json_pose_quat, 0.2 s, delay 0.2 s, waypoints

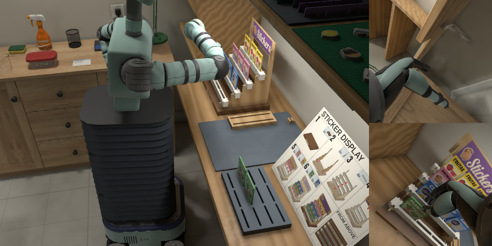R 387 173 1026, 6 3 -100, 98 20 6, 10, tips 13 28 104, 18 51 106, 4 51 106. L 66 377 729, 47 33 -82, -67 -48 -57, 81, tips 13 10 103, 18 -89 104, 3 -90 105. Base. Camera 172 -1349 1844, 4 79 -62, 100 -5 -1
{"right": {"position": [0.387, 0.173, 1.026], "rotation": [0.011, 0.631, 0.775, 0.031], "gripper": 0.010, "thumb": [0.013, 0.028, 0.104], "index": [0.018, 0.051, 0.106], "middle": [0.004, 0.051, 0.106]}, "left": {"position": [0.066, 0.377, 0.729], "rotation": [0.265, -0.848, 0.438, -0.139], "gripper": 0.081, "thumb": [0.013, 0.010, 0.103], "index": [0.018, -0.089, 0.104], "middle": [0.003, -0.090, 0.105]}, "base": [0.000, 0.000, 0.000]}

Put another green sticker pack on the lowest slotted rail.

{"right": {"position": [0.414, 0.103, 1.064], "rotation": [0.011, 0.632, 0.775, 0.030], "gripper": 0.011, "middle": [0.004, 0.050, 0.106]}, "left": {"position": [0.066, 0.376, 0.729], "rotation": [0.262, -0.848, 0.440, -0.139]}}
